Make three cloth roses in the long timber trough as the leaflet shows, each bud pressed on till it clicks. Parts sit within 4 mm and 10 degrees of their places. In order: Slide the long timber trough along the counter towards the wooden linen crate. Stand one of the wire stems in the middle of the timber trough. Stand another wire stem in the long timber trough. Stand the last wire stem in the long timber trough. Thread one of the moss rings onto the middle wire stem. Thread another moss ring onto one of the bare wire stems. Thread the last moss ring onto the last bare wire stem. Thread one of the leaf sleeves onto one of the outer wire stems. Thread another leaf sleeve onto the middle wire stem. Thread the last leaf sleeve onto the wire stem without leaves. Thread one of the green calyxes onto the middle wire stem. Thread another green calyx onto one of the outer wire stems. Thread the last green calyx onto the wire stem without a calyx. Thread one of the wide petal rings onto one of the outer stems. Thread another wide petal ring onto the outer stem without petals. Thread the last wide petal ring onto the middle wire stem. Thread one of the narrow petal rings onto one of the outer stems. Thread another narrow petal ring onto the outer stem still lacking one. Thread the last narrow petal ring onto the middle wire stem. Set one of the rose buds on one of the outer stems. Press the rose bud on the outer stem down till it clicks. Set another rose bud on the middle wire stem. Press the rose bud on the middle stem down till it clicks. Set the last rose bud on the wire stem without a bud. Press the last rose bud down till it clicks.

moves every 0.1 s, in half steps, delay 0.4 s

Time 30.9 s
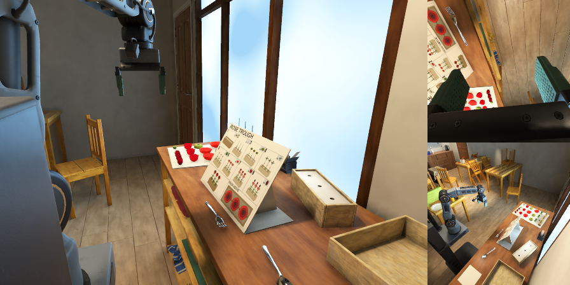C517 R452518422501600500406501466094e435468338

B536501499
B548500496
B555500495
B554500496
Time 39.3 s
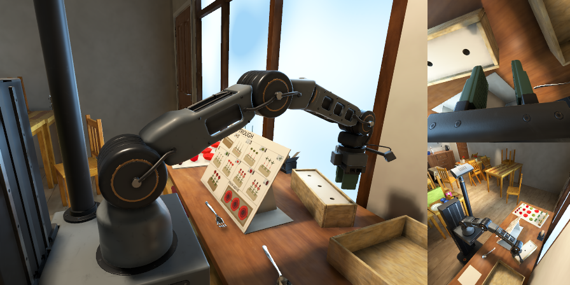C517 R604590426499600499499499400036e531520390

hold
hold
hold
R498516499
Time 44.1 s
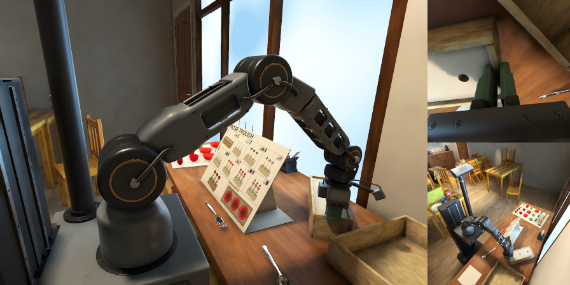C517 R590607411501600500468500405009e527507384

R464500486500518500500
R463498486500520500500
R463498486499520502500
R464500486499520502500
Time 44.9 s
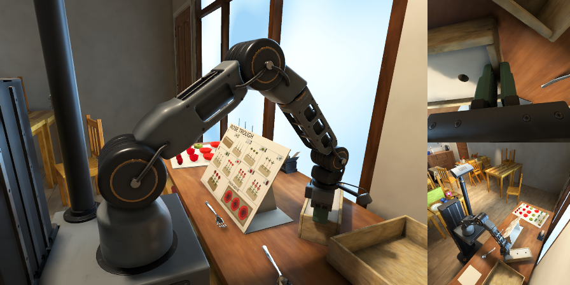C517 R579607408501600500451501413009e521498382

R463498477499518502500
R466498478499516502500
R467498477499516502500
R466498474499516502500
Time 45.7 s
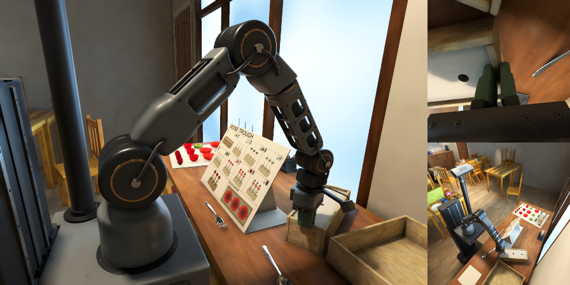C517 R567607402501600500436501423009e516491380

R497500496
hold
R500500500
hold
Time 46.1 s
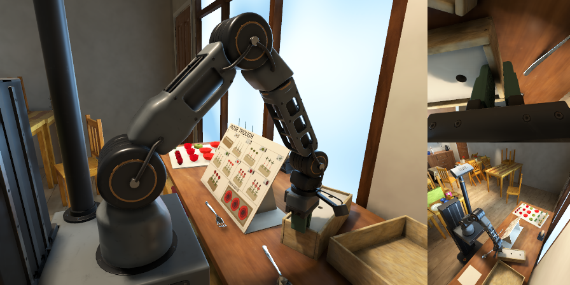C517 R563607399500600500432500427025e514489378

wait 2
R500478500
R500454500500504500500
R504436506499520497500
R508432515496538496500
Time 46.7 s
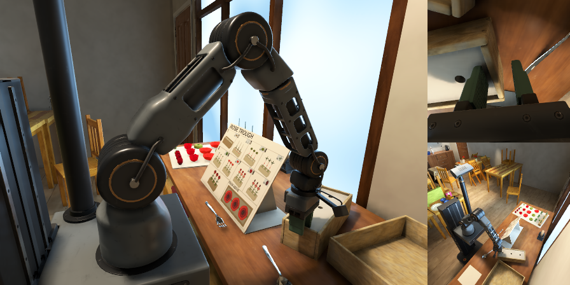C517 R563607399500600500431500428036e514489378

R514432525489556495500
R517434529487570495500
R516436530487578495500
R516440530486582497500
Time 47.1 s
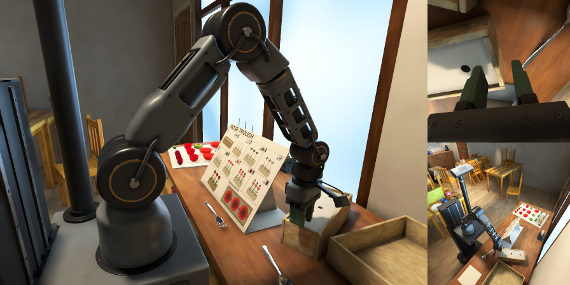C517 R563597400501600499424501434036e508484377

R515444532485580499500
R515444532484580501500
R512444533485580504500
R512444533486580506500
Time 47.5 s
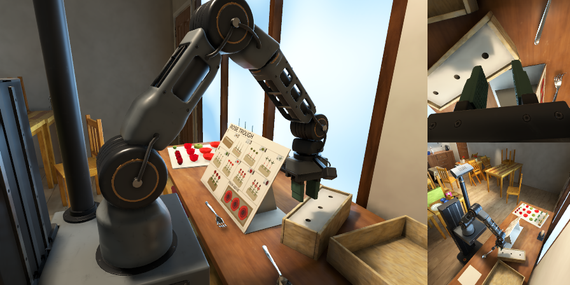C517 R566583406502599489402500479036e505482379

R512444533485580508500
R513444536486580511500
R512444538489580512500
R512444538491580513500
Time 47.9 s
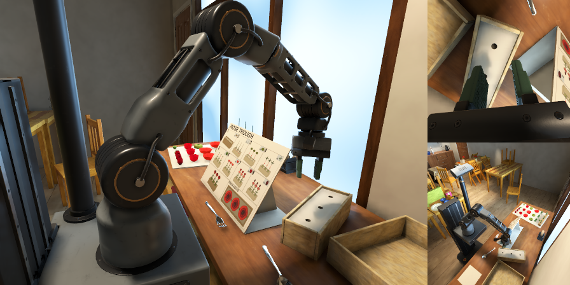C517 R569571413492598480407500536036e508486383

R511444535494578512500
R511448535495574513500
R510458530496560512500
R508472520498542508500
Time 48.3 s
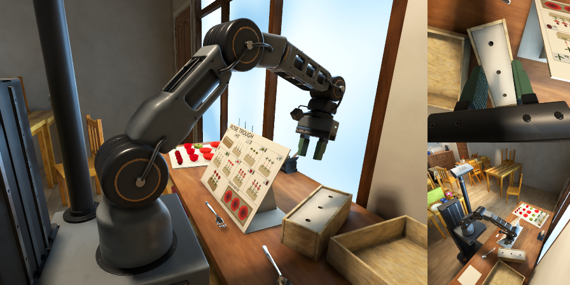C517 R571560419475595480436500577036e513492386

R504486511500522504500
hold
hold
hold
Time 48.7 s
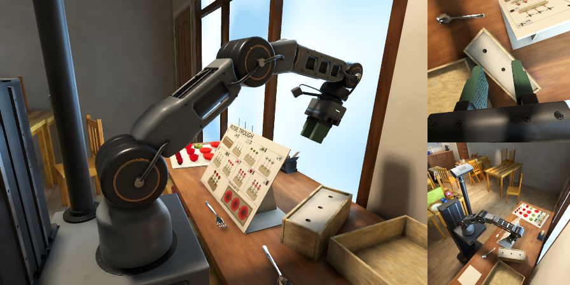C517 R573550426460591492482500598036e519499388

hold
B494500500
B483500500
B470500500
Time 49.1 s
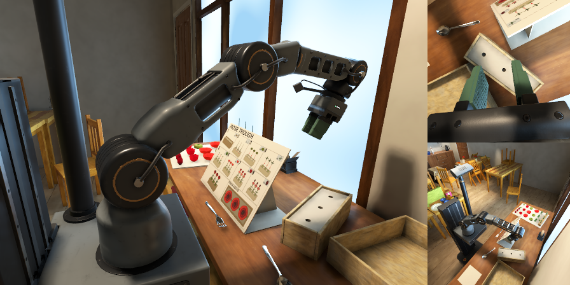C517 R573548428458591496492500600036e520500388

B458500499
B448500499
B441500499
B436500500
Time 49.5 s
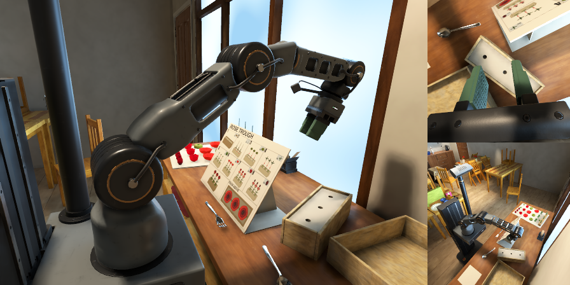C517 R568548425458591496492500600036e514500386

B433500499
B433500499
B435500499
B441500499
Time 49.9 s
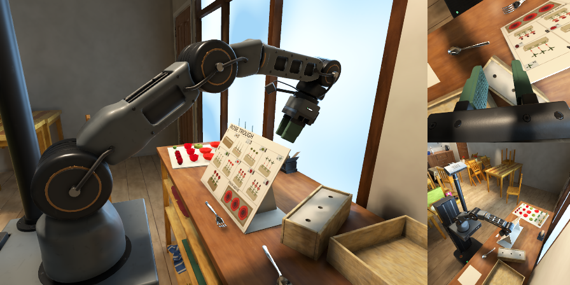C517 R545548417458591496492500600036e492500378

B449500499
B458500500
B469500500
B481500500
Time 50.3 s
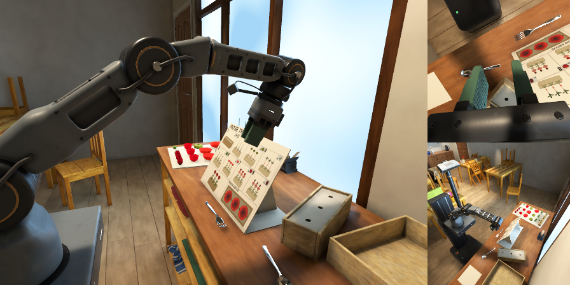C517 R520548408458591496492500600036e467500368

B493500501
B500500505
B501500511
B500500519
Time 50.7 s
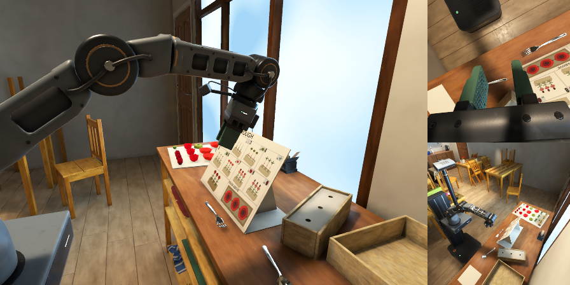C517 R507548403458591497492500600036e454500364

B500500527
R499500502 B501500534
B501500540
R499500502 B500500546
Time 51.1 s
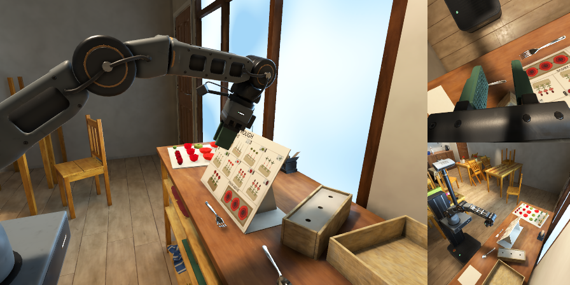C517 R505548406458591495489500599036e453500366

B500500551
B500500557
B500500562
R499500502 B500500567
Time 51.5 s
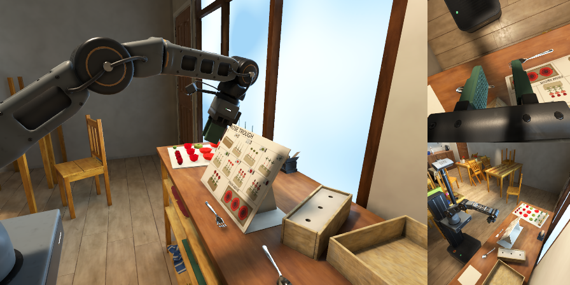C517 R496548420459591491479500598036e448500373

B500500572
B500500576
B500500579
B500500582
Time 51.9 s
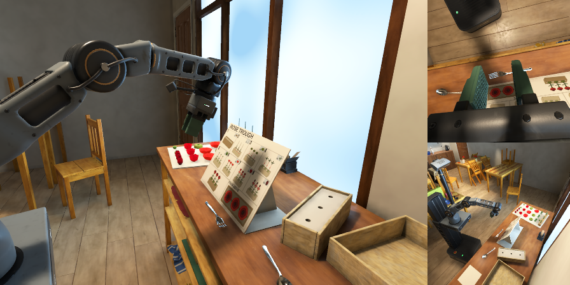C517 R481548436461591485464500593036e442500381

B500500585
B500500587
B500500589
B500500590
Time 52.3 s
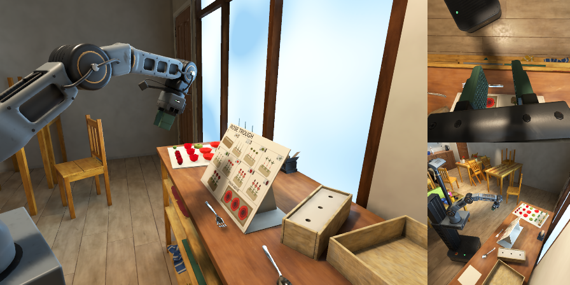C517 R451548457466591475442500581036e425500395

B500500590
B500500589
B500500588
B500500587
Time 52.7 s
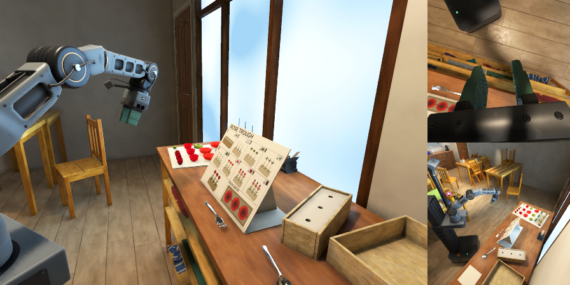C517 R416548469473591467423500564036e407500404

B500500585
B500500582
B500500578
B500500575
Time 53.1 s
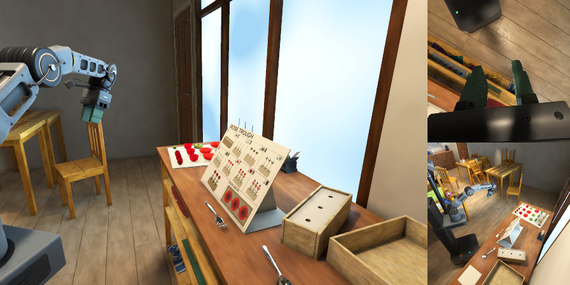C517 R380548473482591462410500543036e387500407

B500500572
B500500567
B500500562
B500500555
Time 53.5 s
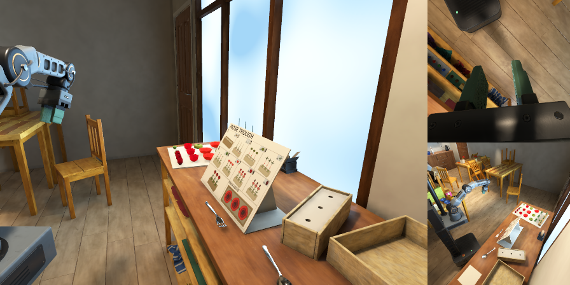C517 R347548469491591459402500521036e369500406

B500500550
R502500501 B500500544
B500500538
B500500531
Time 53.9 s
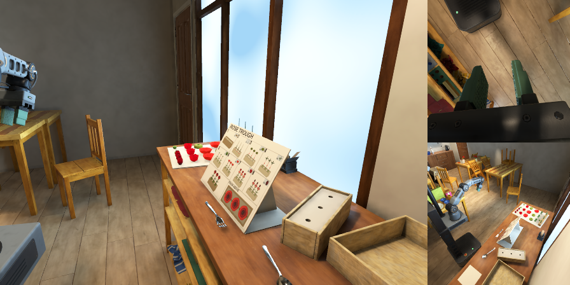C517 R322548459499591458400500503036e355500402

R502500501 B500500524
B500500517
R504500502 B500500510
B501500504
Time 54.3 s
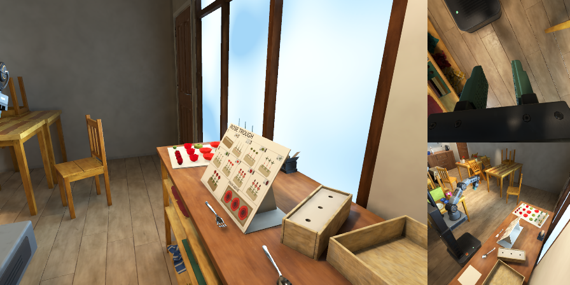C517 R307548452504591458400500491036e347500399

B506500500
B514500499
B523500500
B532500500
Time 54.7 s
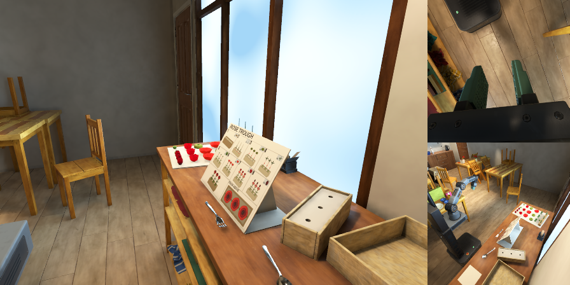C517 R303548449505591458401500488036e345500397

B540500500
R499500502 B548500500
B554500500
B560500500
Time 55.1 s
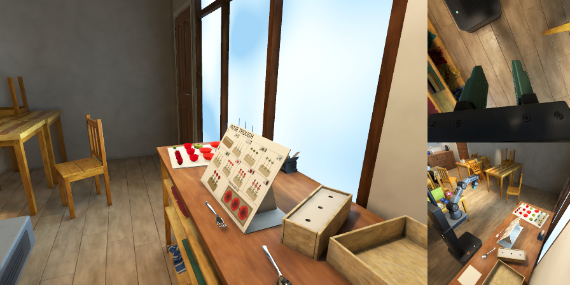C517 R300548457505591458401500488036e342500405

B565500501
B569500501
B572500501
B573500501
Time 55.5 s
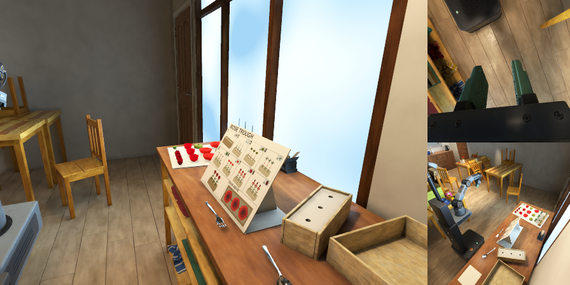C517 R292548477505591458401500488036e333500426

B573500501
B572500501
B571500500
B567500500
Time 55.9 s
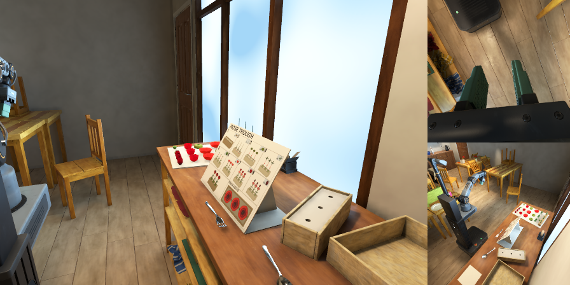C517 R282548501505591458401500488036e325500446

B562500500
B556500501
B551500501
B544500501
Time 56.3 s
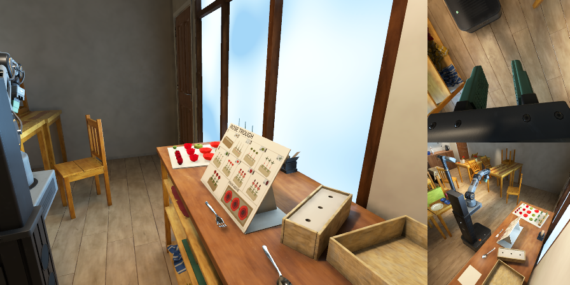C517 R269548532505591458401500488036e311500480

B536500500
B527500500
B518500500
B509500500
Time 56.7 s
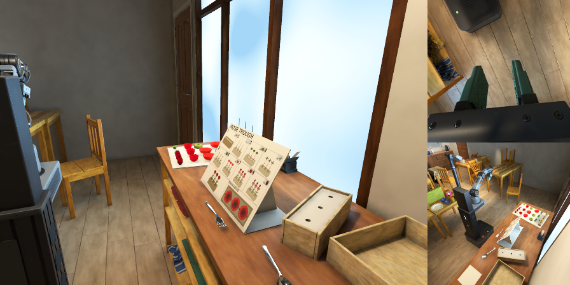C517 R261548552506591458401500487036e303500500

B504500498
B503500492
B506500485
B510500477
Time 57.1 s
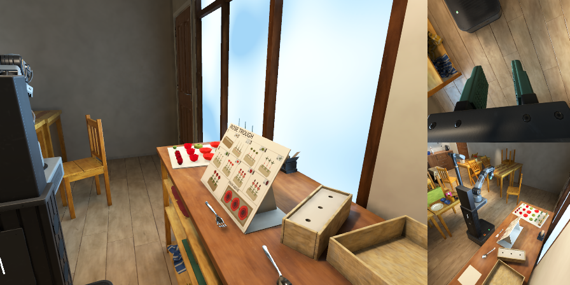C517 R258548560506591458401500487036e300500508

B514500470
B517500463
R501500503 B520499456
B523499450
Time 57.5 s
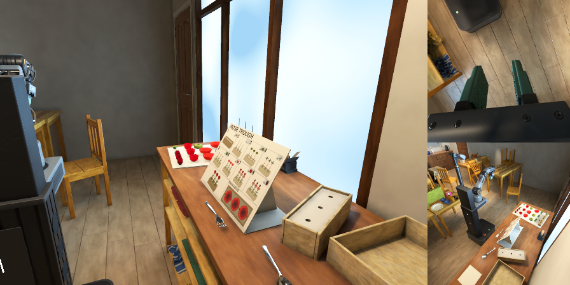C517 R260548563504591458401500490036e300500510

R504500502 B526499445
B529499441
B531498434
B533498428
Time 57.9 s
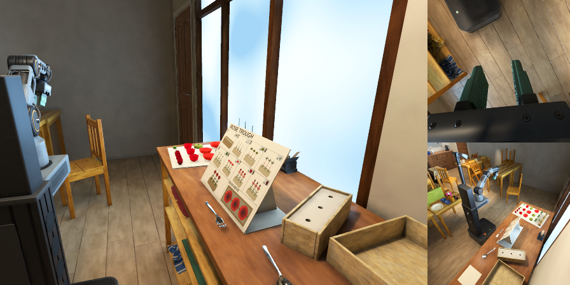C517 R275548581499591458400500503036e308501523

B535498425
B537497423
B539497418
B540497416
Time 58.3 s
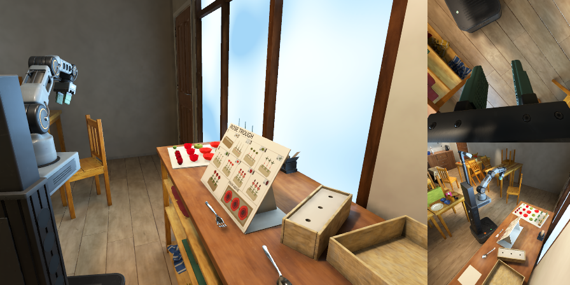C517 R298548602491591459402500522036e320500540

R502500500 B541497415
B541496412
B542496411
B541496413
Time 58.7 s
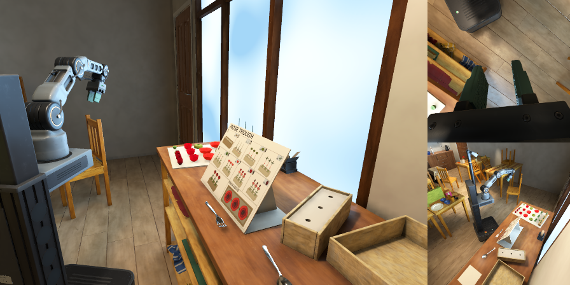C517 R333548623482591462410500544036e340500556

B541496415
B541496415
B541496416
B540497418
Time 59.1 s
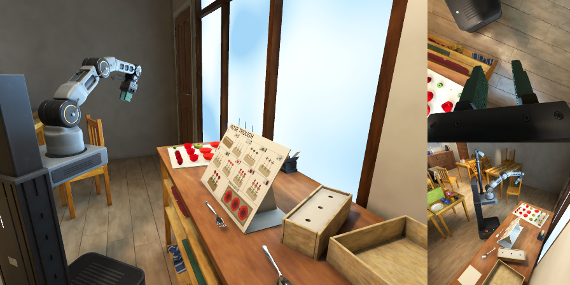C517 R376548635472591468424500565036e365500569

B538497422
B536497424
B534497426
B533497431
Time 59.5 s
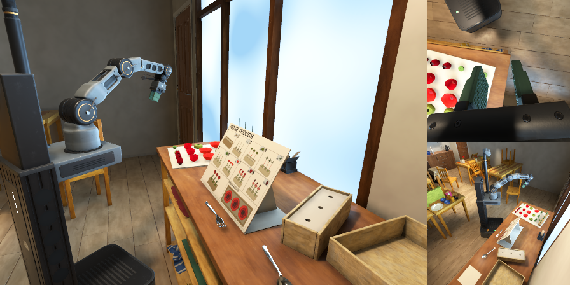C517 R418548636465591475443500582036e392500575

B531497437
B528498443
B525498449
R497498500 B522498454
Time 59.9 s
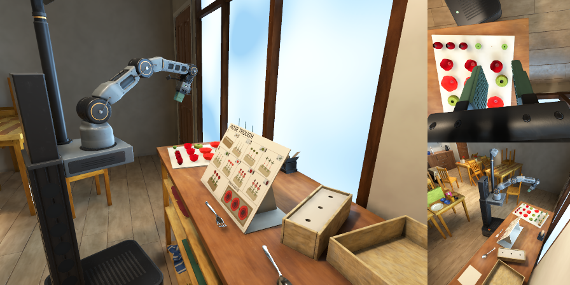C517 R455548628461591484462500592036e416500574

R499500502 B519498459
B516499466
B513499473
B510499480
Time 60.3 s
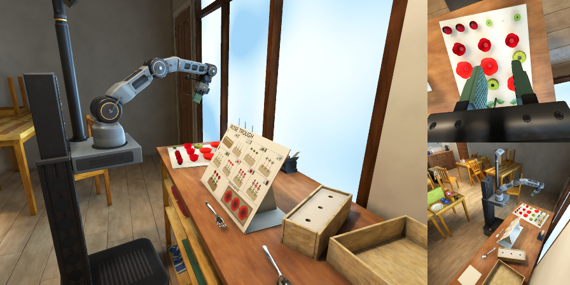C517 R480548618459591490477500597036e433500571

B507499485
R499500502
B502499497
B502499498
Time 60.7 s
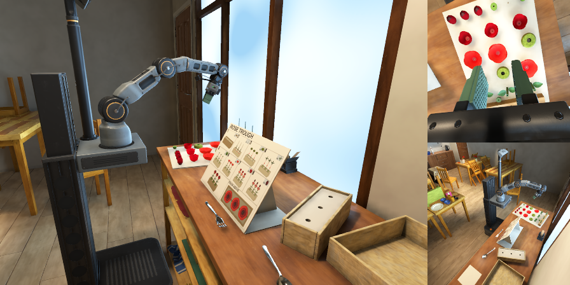C517 R492548611458591493485500599036e442500568

R500500500 B503499498
hold
hold
hold
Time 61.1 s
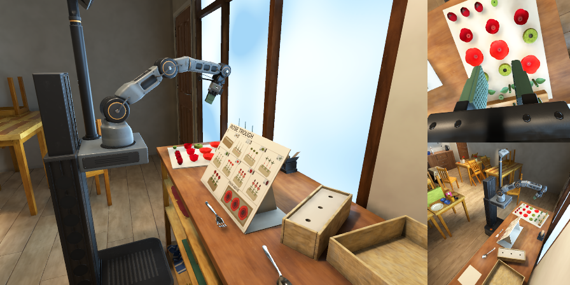C517 R494548610458591494486500599036e443500568

hold
R502502501500504500500 B500500500
R509514508500518504500
R520530517500538507500
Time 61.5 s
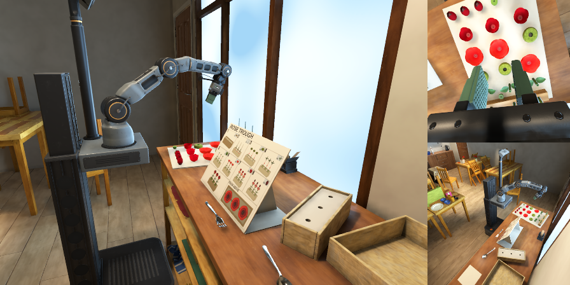C517 R495548610458591494486500599036e444500568

R533548526500558512500
R541556533502574513500
R546562536505582515500
R548564537508584514500
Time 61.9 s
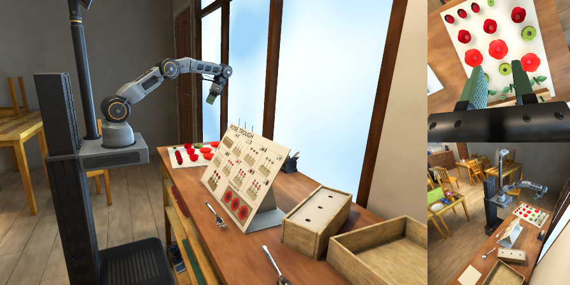C517 R496551612455590500499500600036e446504568

R549564535508584514500
R551564536509584512500
R552562537513584510500
R554564534515584506500
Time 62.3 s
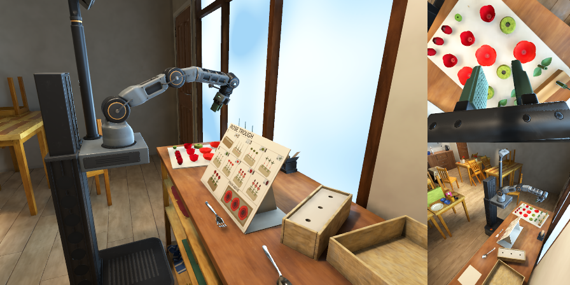C517 R505563619454584528552500586036e453513566

R555562532514584504500
R557564533515584502500
R558564531516586500500
R559564530515584497500
